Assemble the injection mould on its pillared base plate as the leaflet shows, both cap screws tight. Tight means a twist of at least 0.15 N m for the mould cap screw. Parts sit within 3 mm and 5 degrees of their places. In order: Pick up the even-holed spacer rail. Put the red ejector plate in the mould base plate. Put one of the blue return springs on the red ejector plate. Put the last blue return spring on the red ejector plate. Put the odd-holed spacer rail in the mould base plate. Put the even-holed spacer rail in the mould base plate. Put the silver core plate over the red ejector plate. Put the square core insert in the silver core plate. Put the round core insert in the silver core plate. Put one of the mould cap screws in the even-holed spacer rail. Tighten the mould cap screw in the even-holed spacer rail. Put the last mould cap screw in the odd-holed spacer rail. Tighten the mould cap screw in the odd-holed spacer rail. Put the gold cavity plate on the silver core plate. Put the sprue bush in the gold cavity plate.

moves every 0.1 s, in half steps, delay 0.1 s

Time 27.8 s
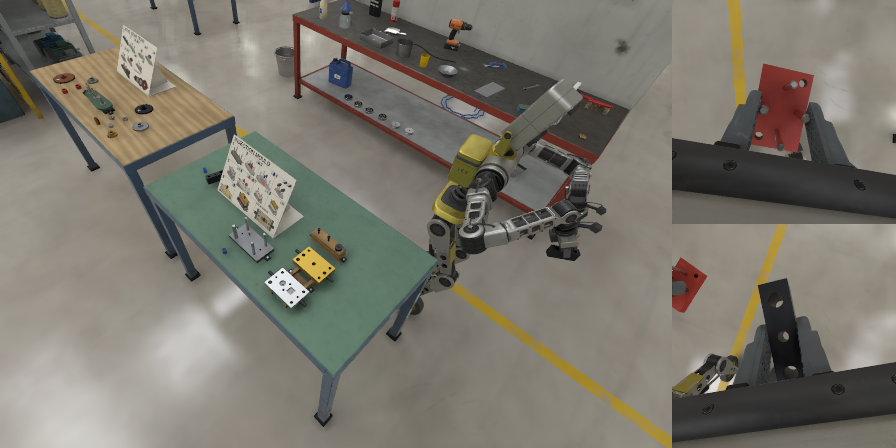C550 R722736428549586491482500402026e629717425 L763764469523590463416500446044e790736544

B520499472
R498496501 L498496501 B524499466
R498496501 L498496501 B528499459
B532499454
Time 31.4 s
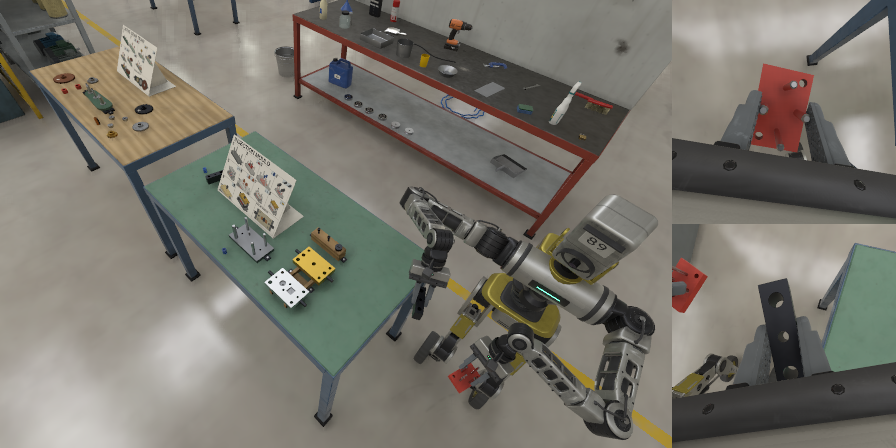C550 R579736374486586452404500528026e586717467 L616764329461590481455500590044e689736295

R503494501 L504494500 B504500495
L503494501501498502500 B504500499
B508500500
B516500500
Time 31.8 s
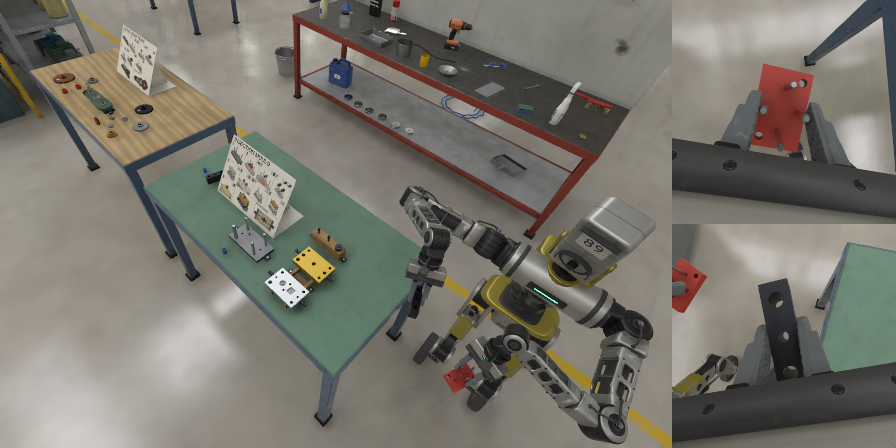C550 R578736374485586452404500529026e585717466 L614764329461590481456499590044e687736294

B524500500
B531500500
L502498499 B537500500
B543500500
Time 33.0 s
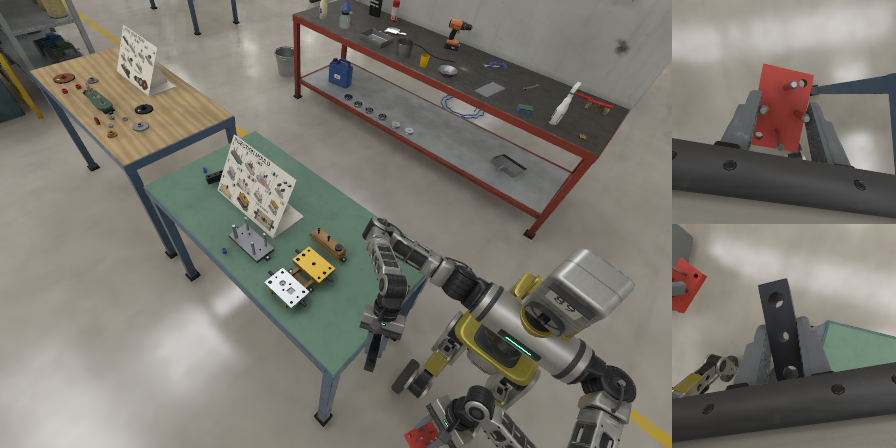C550 R539736332485586452404500529026e547717424 L575764286461590481456499590044e649736251

B573500500
B573500500
B573500500
B571500499
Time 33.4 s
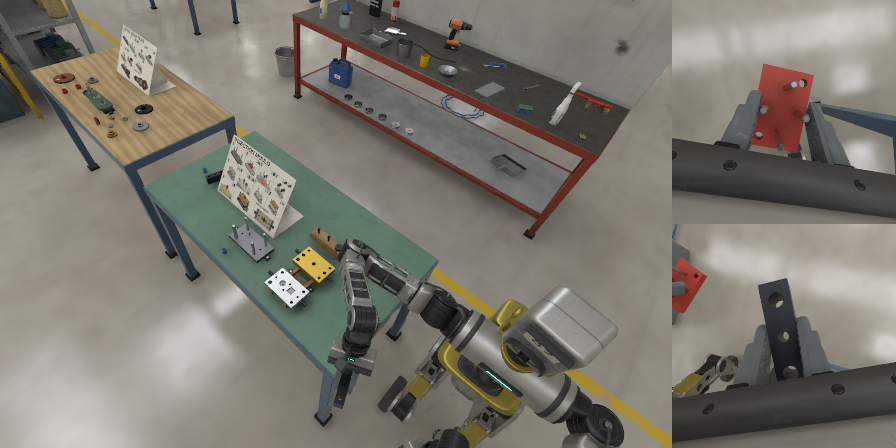C550 R515736306485586452404500529026e521717395 L551764260461590482456499590044e622736222

B569500499
B567500500
B564500500
B560500500
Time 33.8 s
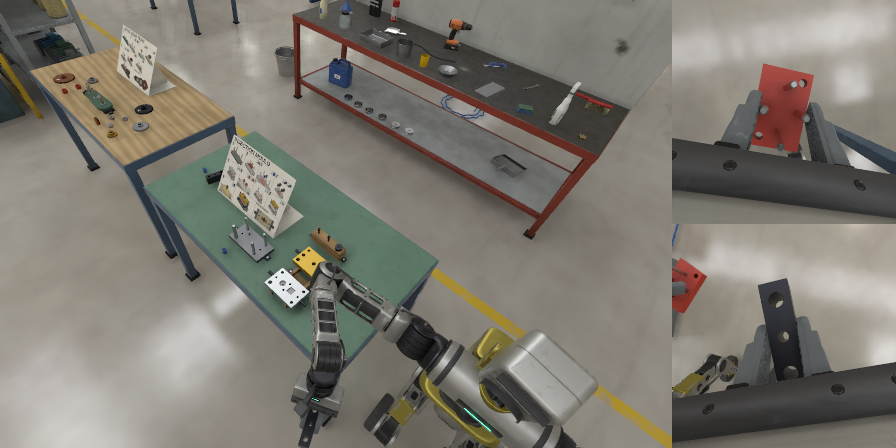C550 R498736286485586452404500530026e506717379 L534764241460590482456499590044e607736206

B555500499
B550500500
B544500500
B538500500
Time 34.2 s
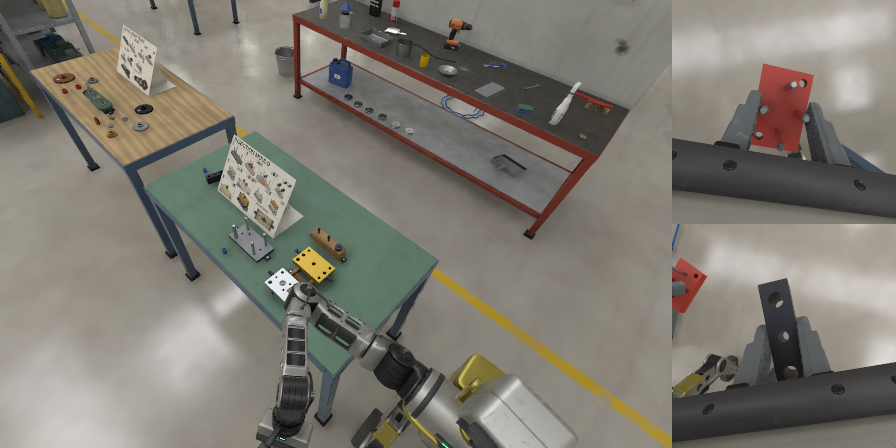C550 R480736267485587452404500530026e487717358 L516764221461590482456499590044e588736184

B532500499
B526500500
B519500500
B511500500
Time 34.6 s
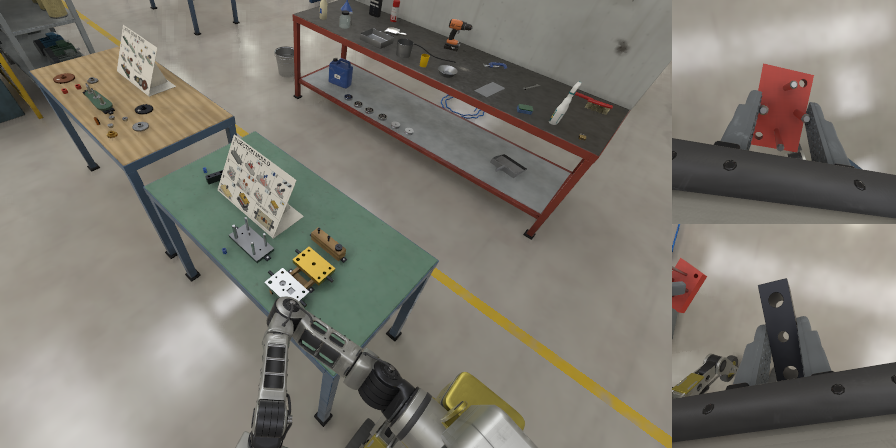C550 R471736257485587452404500530026e479717349 L507764212461590482456499590044e580736176

L504494503498500501500 B505500499
B503500497
B506500491
B511500484
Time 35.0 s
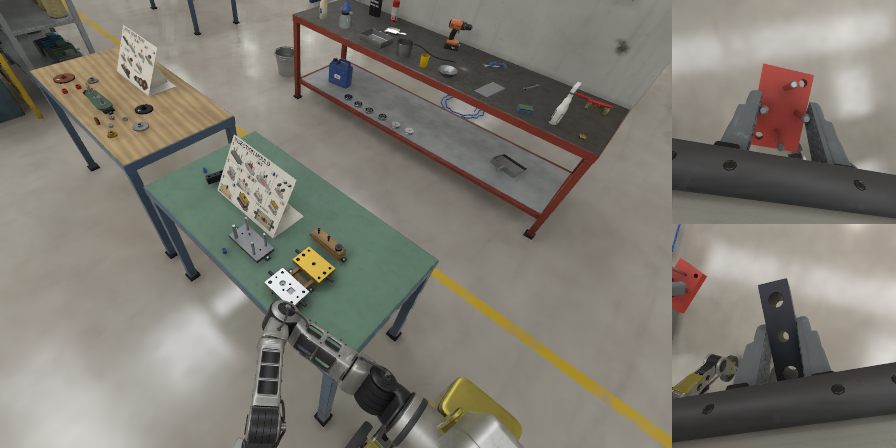C550 R470736256485586452405500530026e478717349 L505764211460590481457500590044e577736174

B516499477
L498498501 B520499470
B524499464
R501496502 B528499458
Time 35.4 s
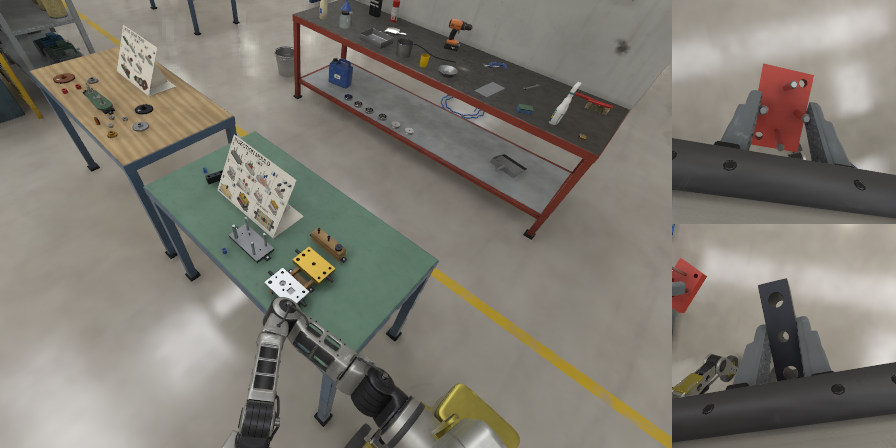C550 R464736260482586453407500536026e479717351 L497764212459590484463500593044e567736172

R501496502 B532499452
B536499447
B539498442
R501496502 B542497437
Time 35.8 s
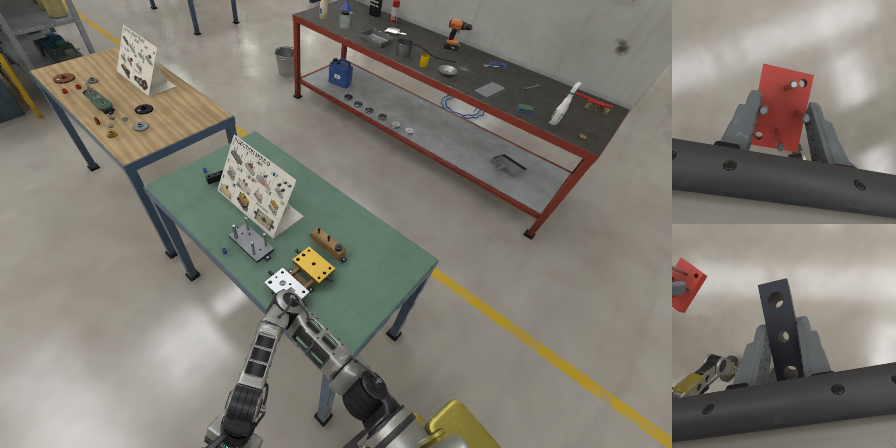C550 R451736270475586457414500551026e481717359 L475764217457590491478500598044e535736166

L501496502500502500500 B545497432
B548497428
B550497424
B552496421
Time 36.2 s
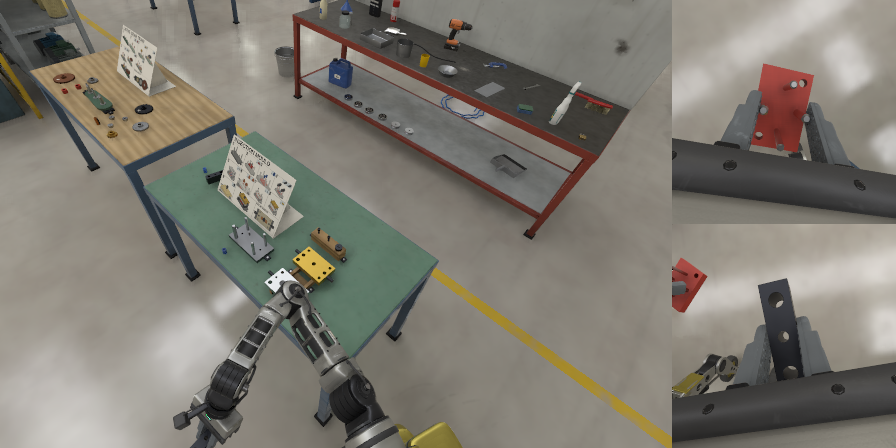C550 R439736283467586462424500565026e483718365 L453764227456590499497500600044e506736166

B553496419
B555496417
R503496501 B556496416
B557495415
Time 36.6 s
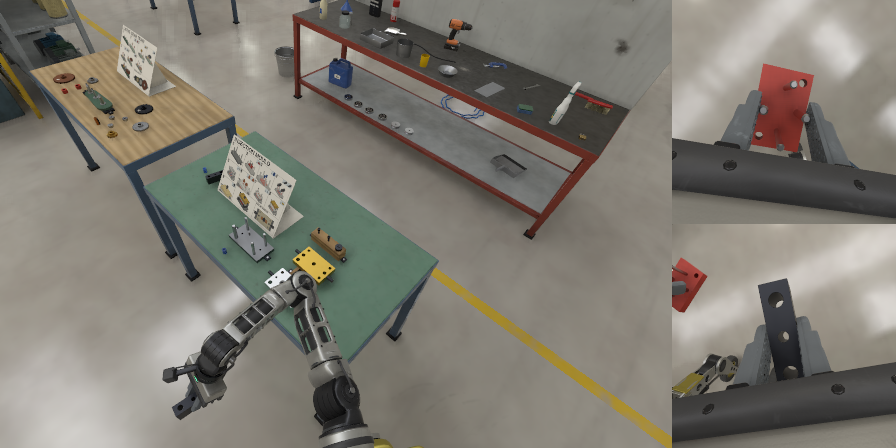C550 R426736305459586471442500582026e489718373 L427764247457590509521500598044e464736174

L501496502 B557495414
B556495414
R503496501 B556496415
B555496417
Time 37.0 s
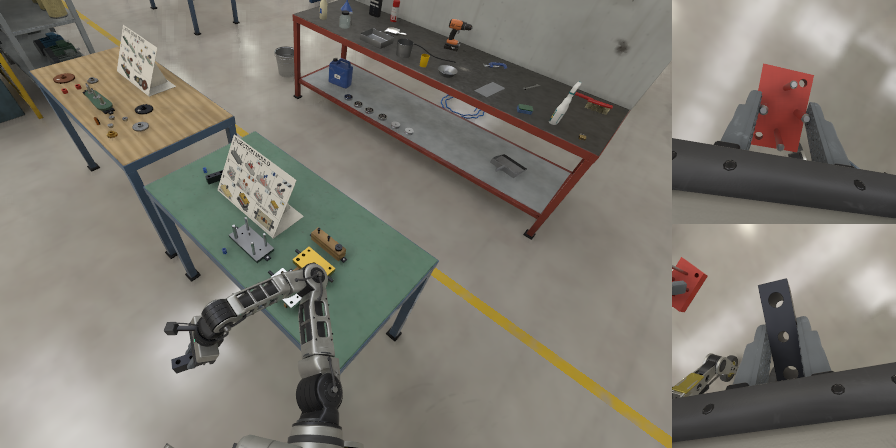C550 R419736330453586482465500594026e497718380 L405764274461590520545500589044e422736194

B554496418
B553496420
B551496423
B549497427
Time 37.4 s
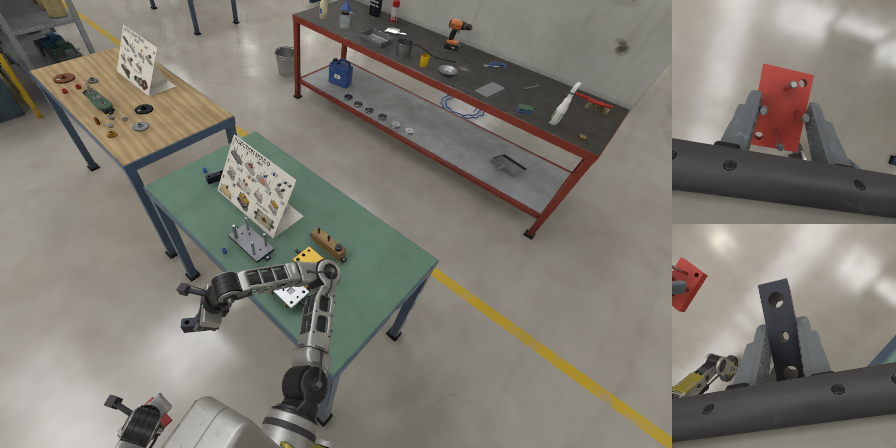C550 R419736355450586494489500599026e507718385 L391764304467590529566500576044e388736223

B546497431
B543498435
B540498439
L503494496 B537498444
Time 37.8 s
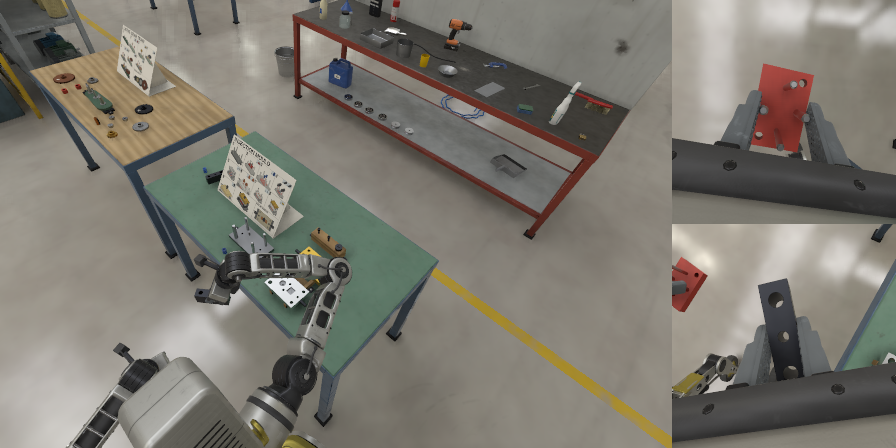C550 R423736379450586506512500599026e517718387 L385764335475590536581500558044e362736260

R501496497 B533498449
L501496497 B530499455
R501494497 L501496497 B526499462
B521499468
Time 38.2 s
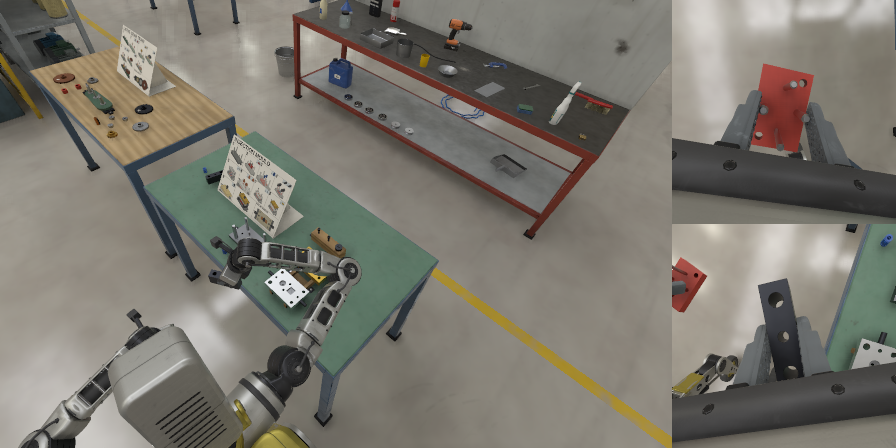C550 R429736392451586513526500596026e523718387 L385764355480590539589500546044e351736283

B517500474
B513500481
B508500488
R498496496 L498496496500498500500 B504500494
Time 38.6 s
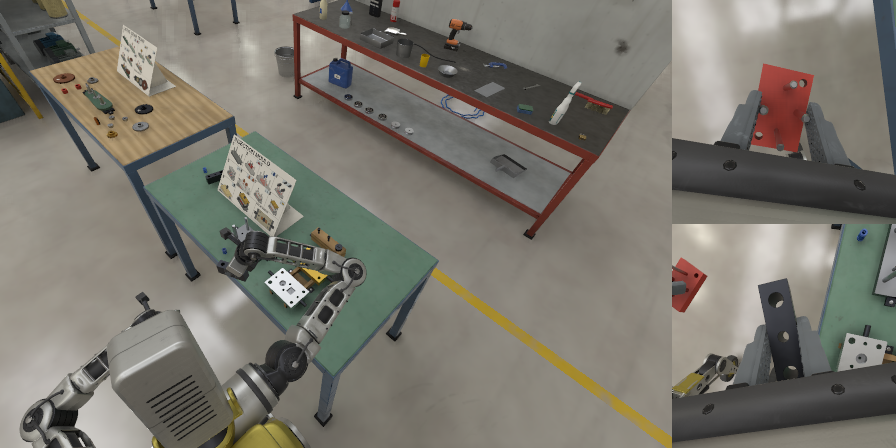C550 R433736399453586516533500594026e525717387 L386764365483590540592500539044e348736293

B506500498
B515500500
B528500501
R497498504 B540500500
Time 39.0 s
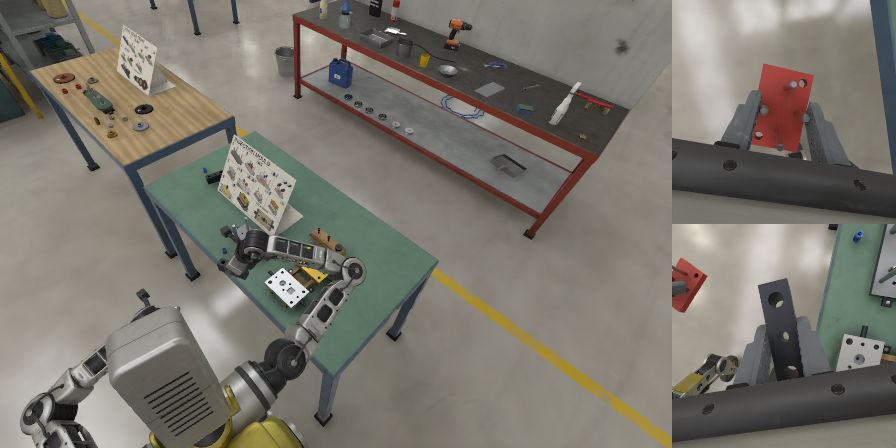C550 R431736401452586517534500594026e521717391 L383764368483590540592500540044e344736298

L498498501 B550500500
B558500500
B563500500
B565500500
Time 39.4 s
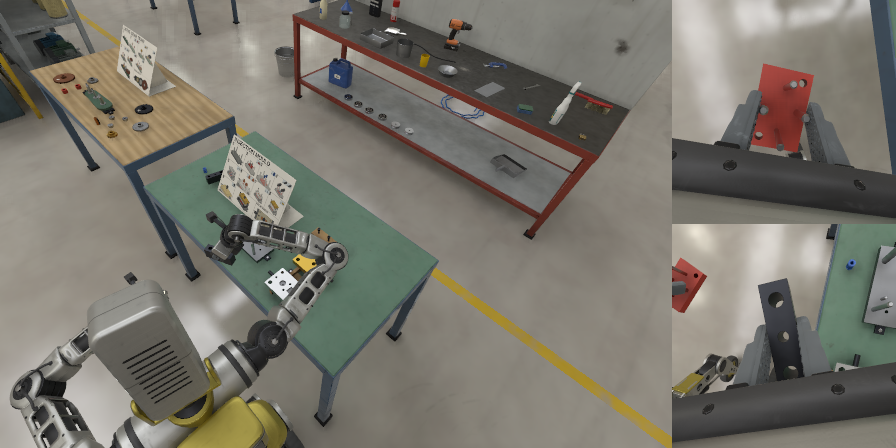C550 R417736415453586517534500594026e509717403 L370764381483590540592500540044e332736309

B565500500
B561500501
B555500501
B547500500
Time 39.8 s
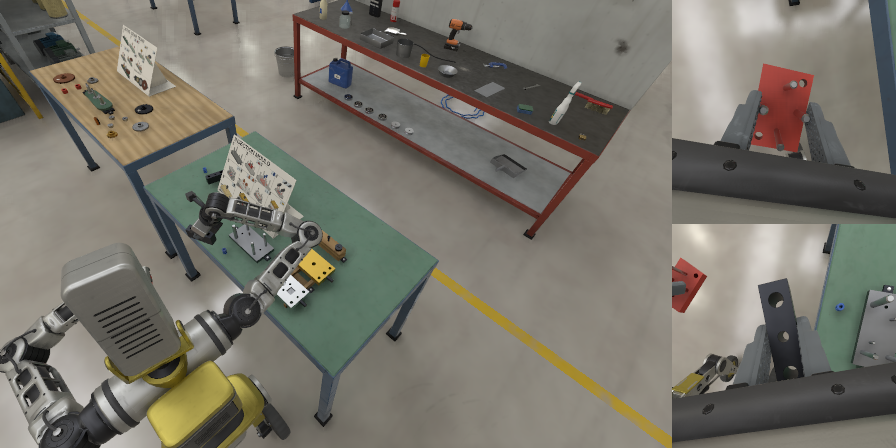C550 R397736435453587517534500594026e489717422 L350764401483590540592500540044e312736329

B538500500
B526500500
B513500500
hold
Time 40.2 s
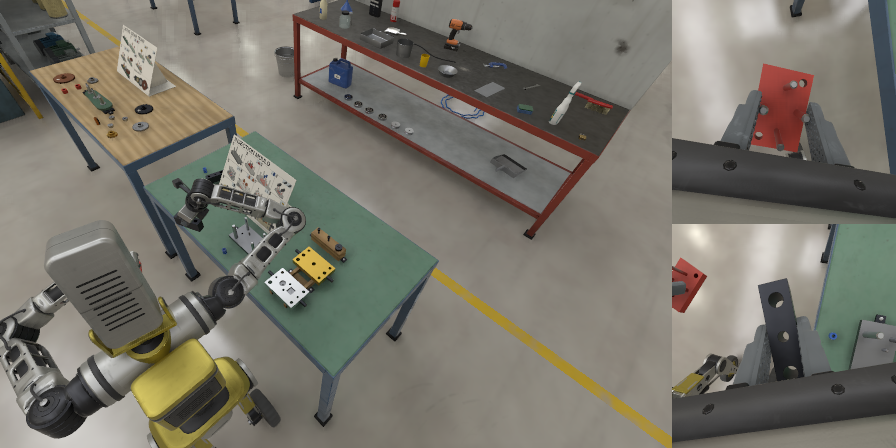C550 R384736447453587516533500594026e476717435 L337764413483590540592500540044e299736341

hold
hold
hold
hold
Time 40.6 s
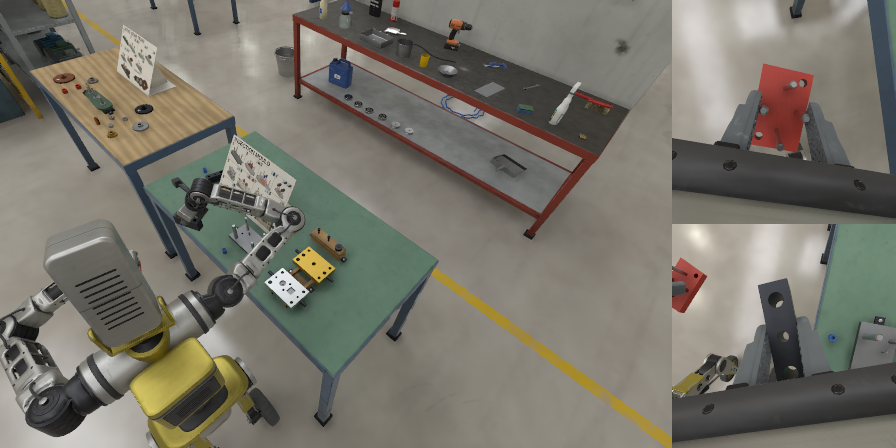C550 R384736447453586517534500594026e477717435 L337764413483590540592500540044e299736341

hold
hold
B503500500
B510500500
B520500500
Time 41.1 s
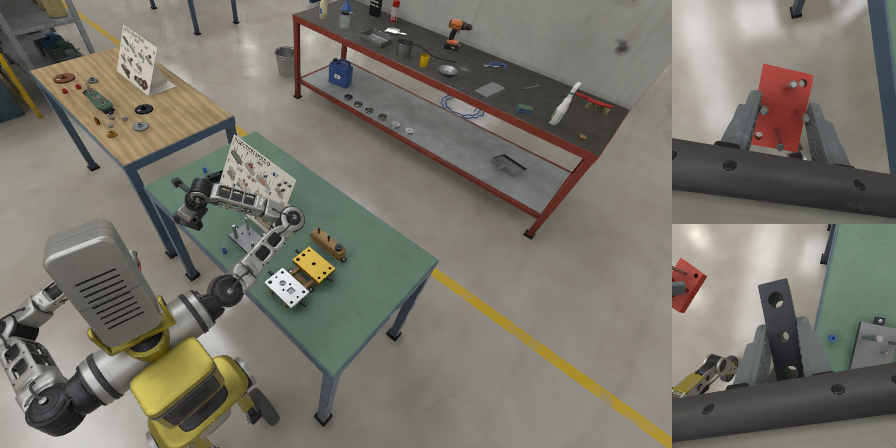C550 R384736447453586517534500594026e475717436 L337764413483590540592500540044e298736342

B530500500
B540500500
B548500499
B555500499
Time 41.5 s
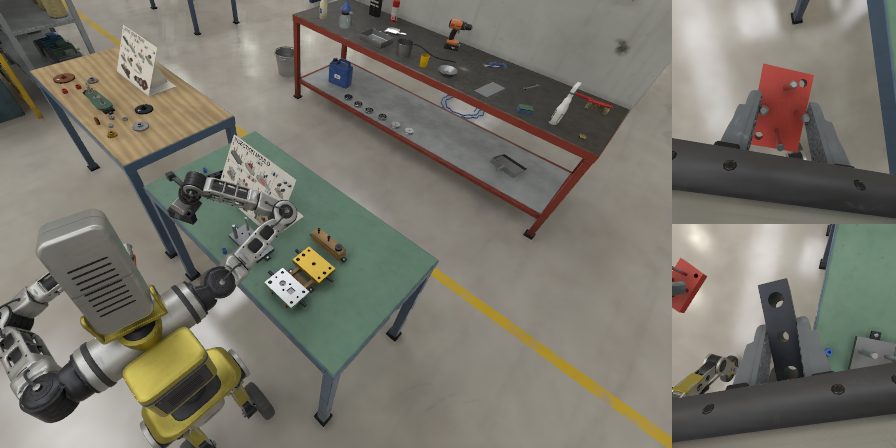C550 R376736455453586517534500594026e468717443 L329764421483590540592500540044e291736350

B561500500
B565500500
B568500499
B569500499
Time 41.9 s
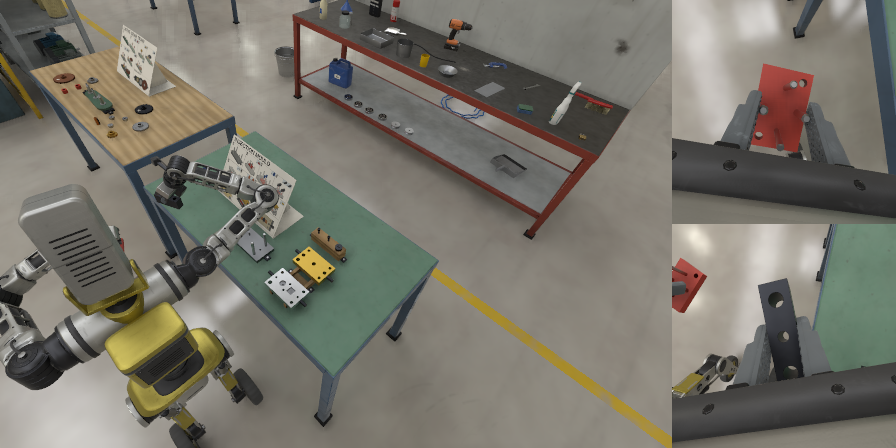C550 R358736473453586517534500594026e450717461 L311764439483590540592500540044e272736368

B569500500
B567500500
B563500499
B558500499
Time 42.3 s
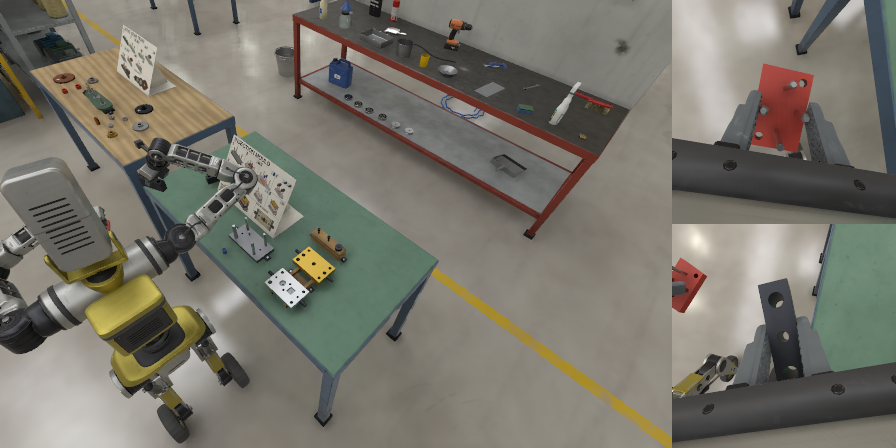C550 R337736494453587517534500594026e429717482 L290764461483590540592500540044e251736389

B552500500
B545500500
B536500500
B526500500
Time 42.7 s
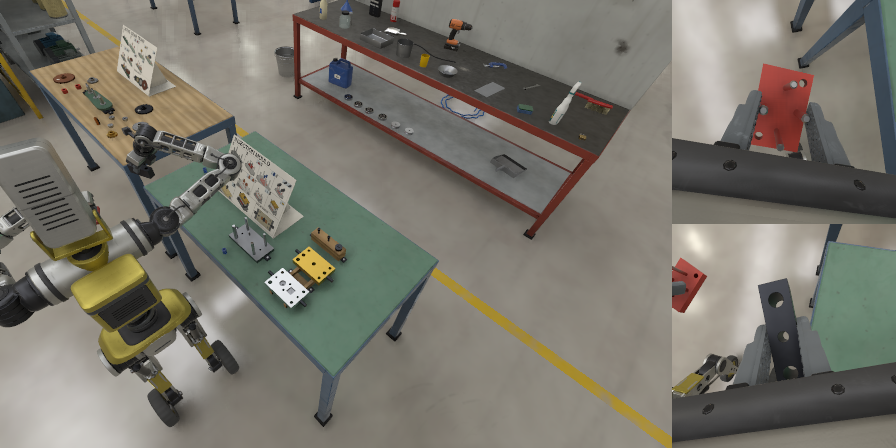C550 R319736512453587517534500594026e410717501 L272764478483590540592500539044e233736408

B516500500
B507500499
B505500494
B511500484
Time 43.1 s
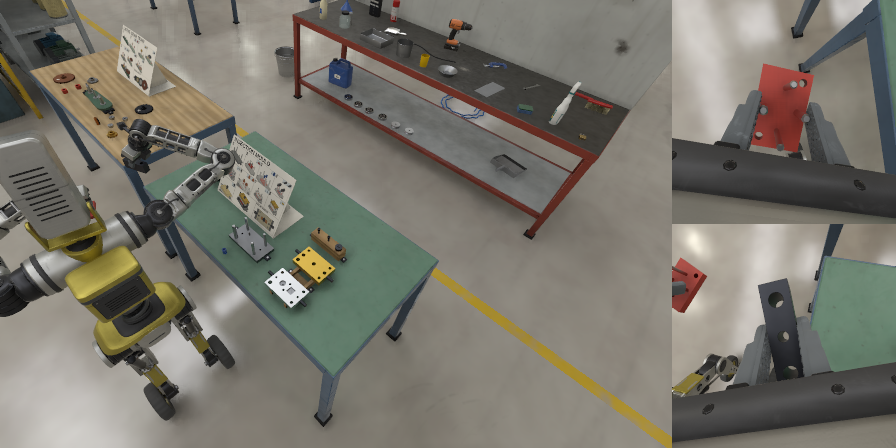C550 R315736516453587517534500594026e407717504 L268764483483590540592500539044e230736411

B520499471
R499498503 L499498503 B529499460
R503498501 B536498450
B542498441
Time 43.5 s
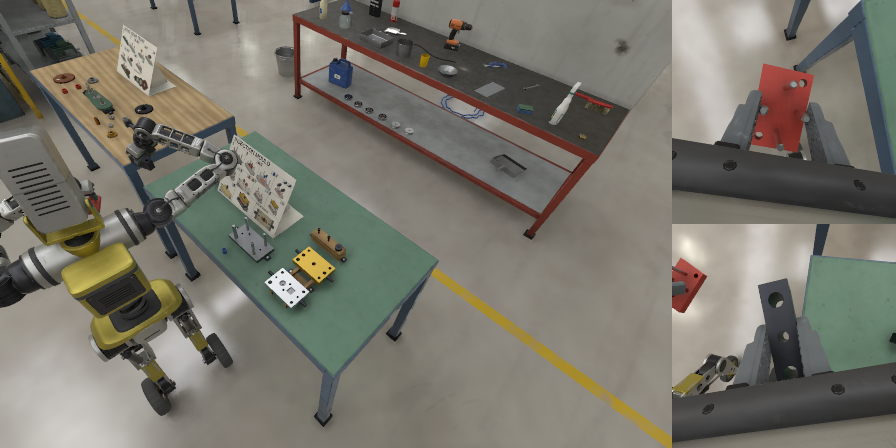C550 R321736524455586521543500590026e412717503 L271764495487590541595500530044e225736432

R503496501 B547497434
R503496501 L503498501 B551497428
B554496424
B556496421
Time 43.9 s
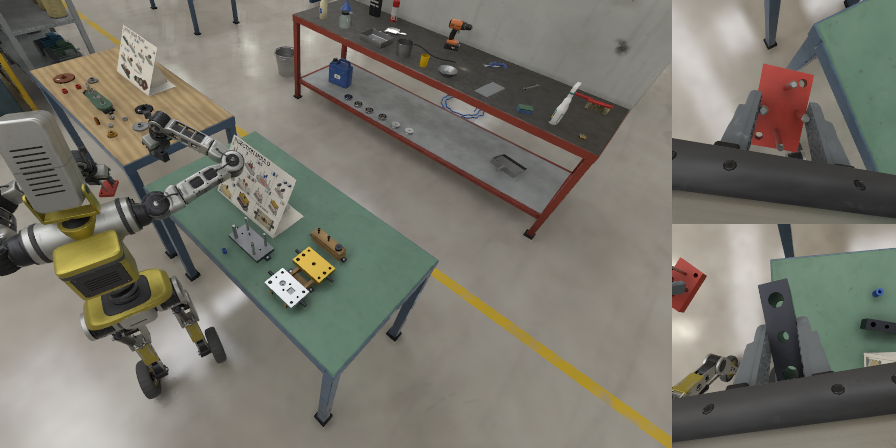C550 R332736538459586529558500582026e418718502 L278764519494590543599500513044e222736460

B556496421
B554496422
B551496426
B548497431
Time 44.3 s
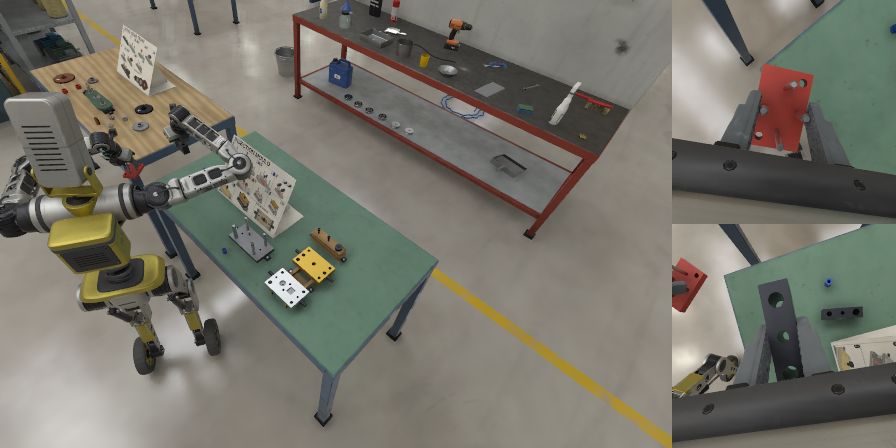C550 R351736554467586538575500566026e426718498 L294764548505590543599500490044e225736504

B544498438
B538498446
L498494496 B531498456
L498494496 B523499467
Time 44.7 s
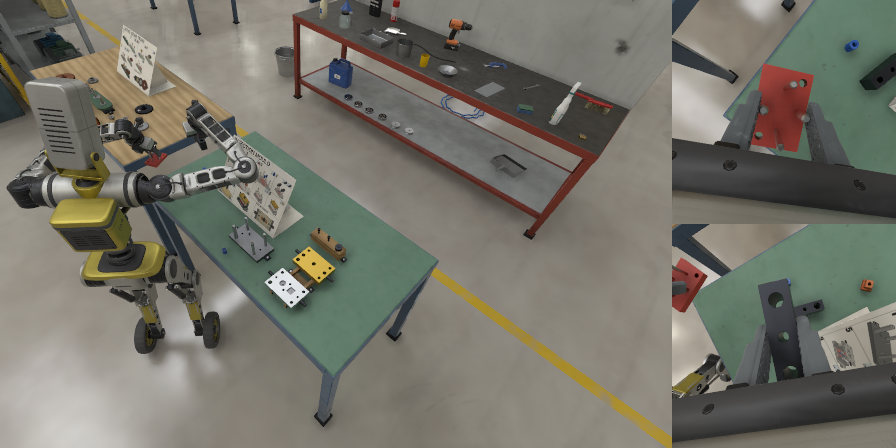C550 R369736563475587543586500550026e431718494 L311764567513590541596500471044e236736537

R498494496 B515500478
R496494497 B507500489
R496494497 L496494497 B501500495
B499500493
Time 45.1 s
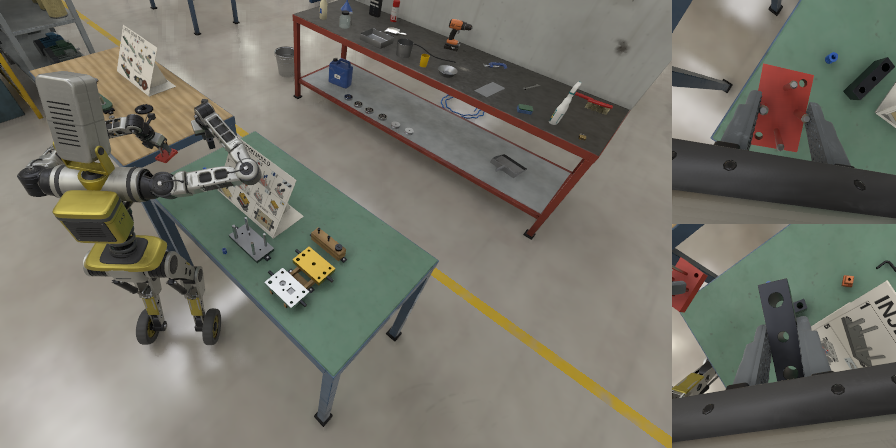C550 R376736565478587545590500544026e433718492 L319764574516590540593500464044e241736549

B500500485
B501500477
B501500470
R501496497 L501496497 B500500464
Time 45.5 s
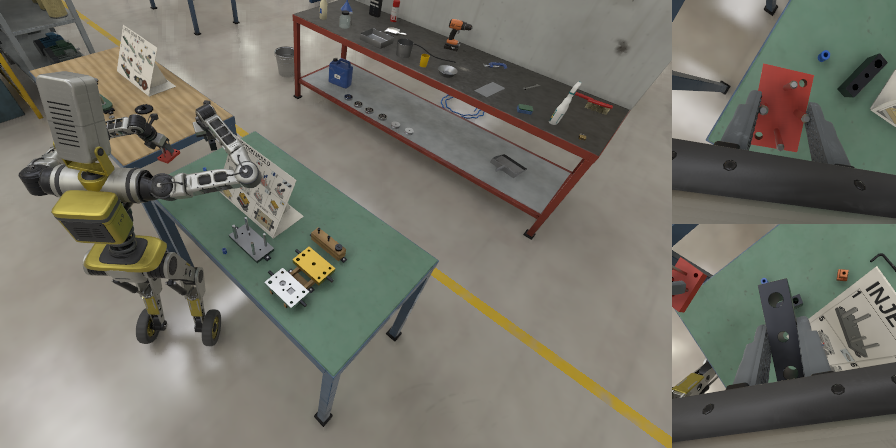C550 R381736561480587546592500539026e435717484 L324764573518590540591500460044e247736553

B500500458
B500500452
R501496497 L501496497 B500500446
B500500440
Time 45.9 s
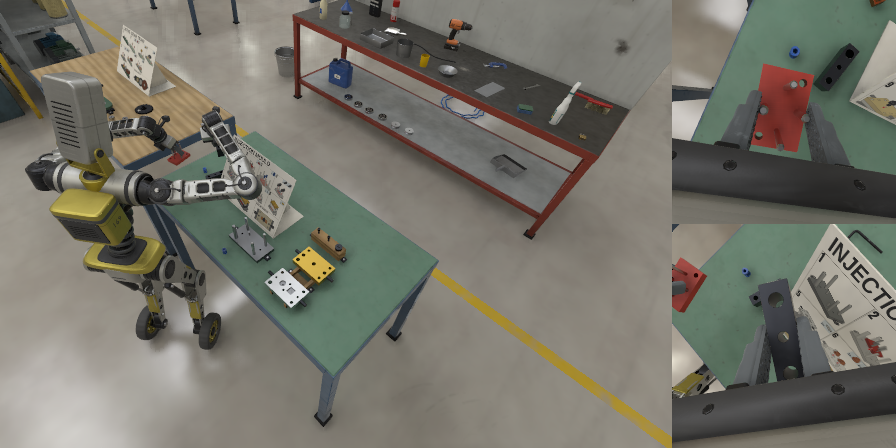C550 R393736551486586548596500527026e436718465 L338764570523590537585500448044e260736560

B500500435
L499496498 B500500431
B500500428
B500500424
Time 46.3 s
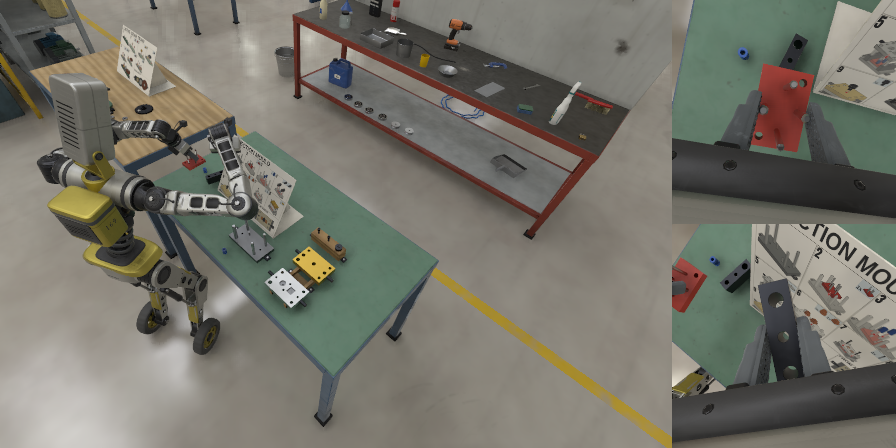C550 R407736534495586550599500510026e435718446 L356764562529590533575500434044e275736566

B500500421
B500500418
B500500416
B500500415
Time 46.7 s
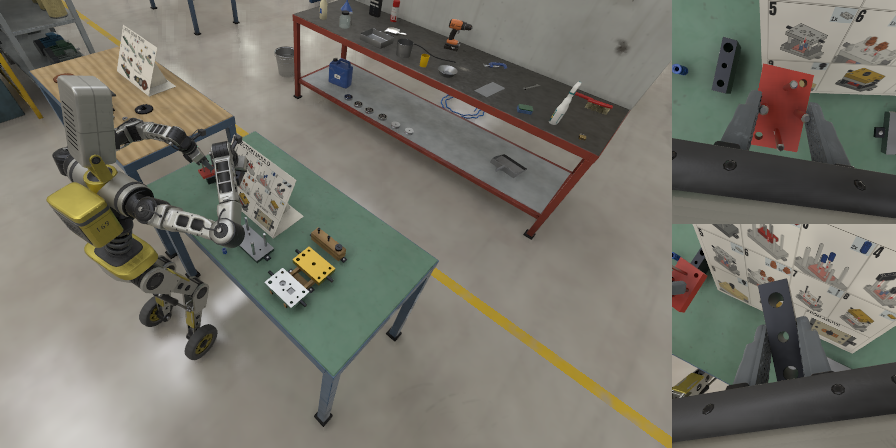C550 R422736505508586550599500483026e424718408 L380764545536590524555500417044e306736570

R498494496 B500500415
B500500415
B500500415
B500500416
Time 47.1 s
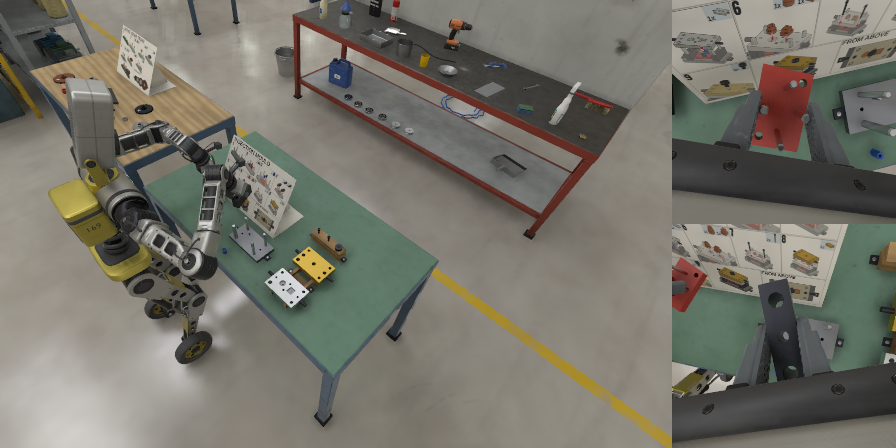C550 R428736474520586546591500459026e406718380 L398764524541590514532500405044e333736567

B500500418
B500500420
R498496501 B500500423
B500500426
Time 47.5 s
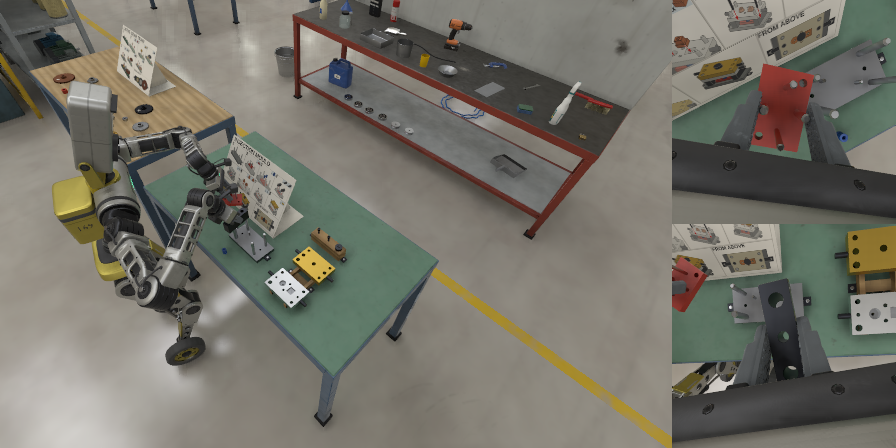C550 R427736447530586540580500440026e389718363 L409764502543590505511500401044e352736560

B500500430
B500500435
B500500440
B500500445
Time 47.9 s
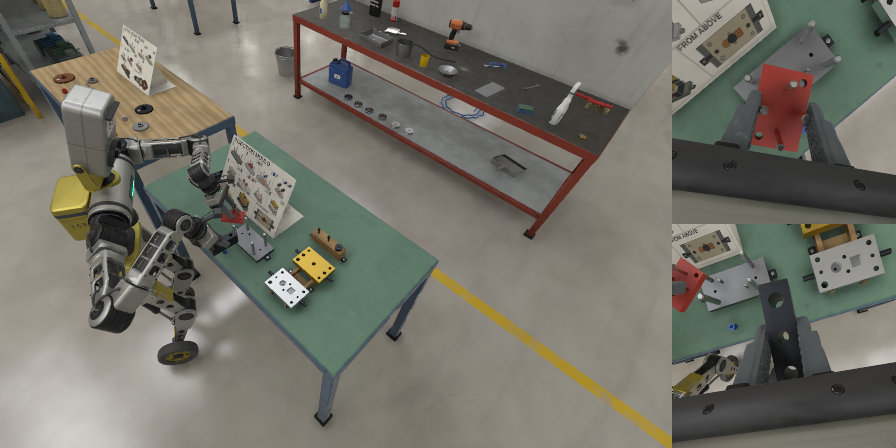C550 R420736420538586532564500423026e360718345 L415764477543590495488500401044e374736545

B500500450
B500500456
B500500462
R499496503 B500500469
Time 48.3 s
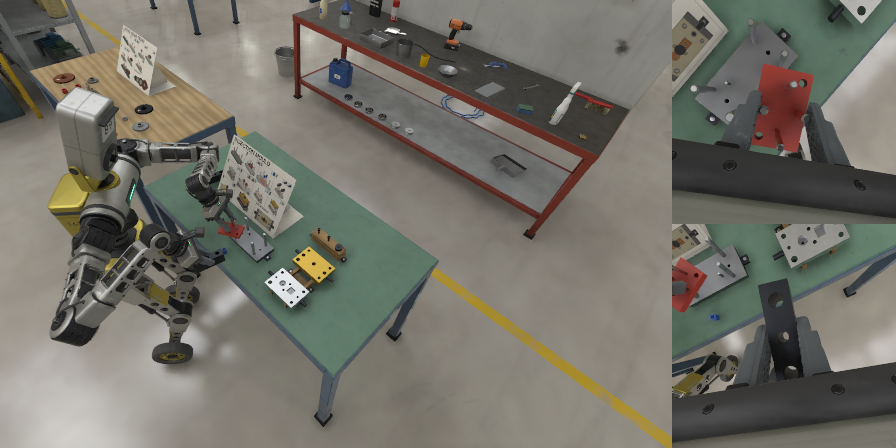C550 R413736403543586527553500415026e344718339 L416764461542590488474500404044e385736535

B500500476
L499496503 B500500483
R499496503 B500500490
L497496504
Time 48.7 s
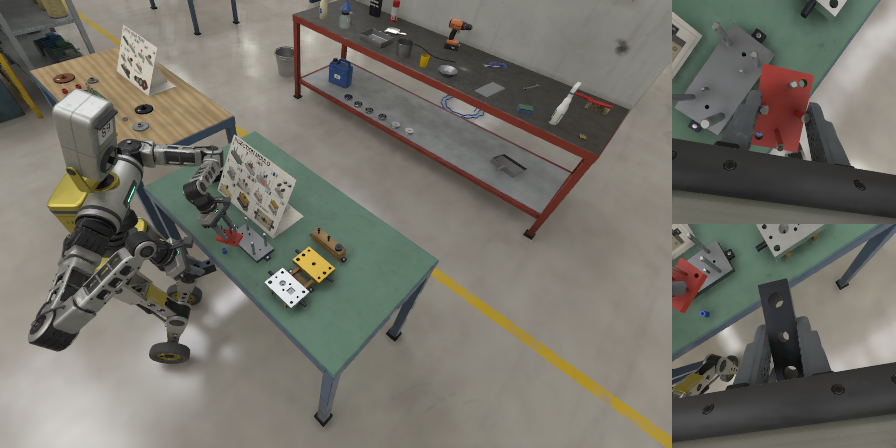C550 R408736397544586524547500412026e337717337 L415764454541590486467500405044e388736531

hold
hold
hold
L505498515500508500500
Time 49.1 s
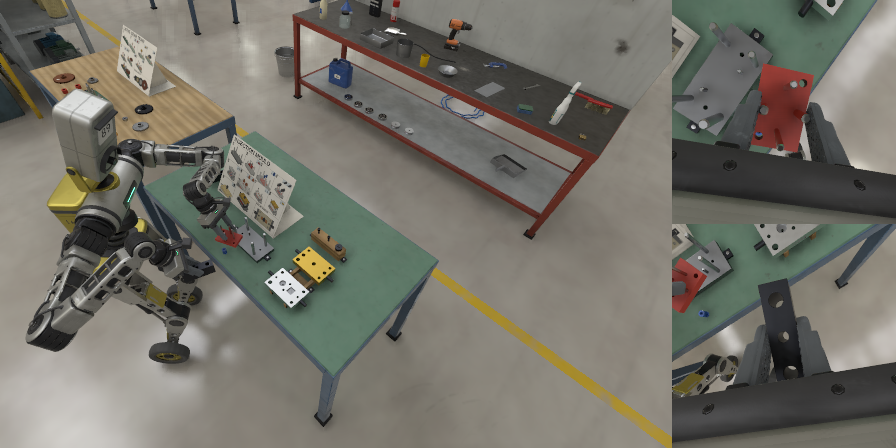C550 R408736397544586524547500412026e337717337 L415764454541590486467500406044e388736531

L517500534500516500500
L529502553499524498500
L533502562499530498500
L535504565500534500500
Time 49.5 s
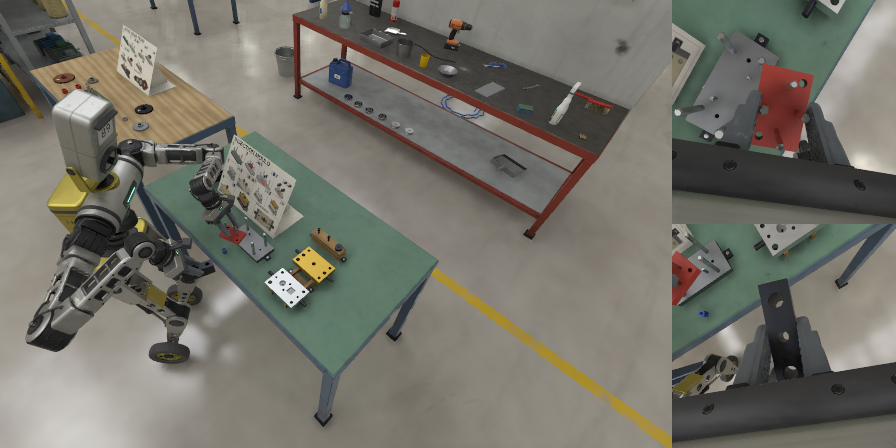C550 R408736397544586524547500412026e337717337 L420765462539590480454500411044e385738543

L535512565500534500500
L531534558501530497500
L523558546501524497500
L512578528
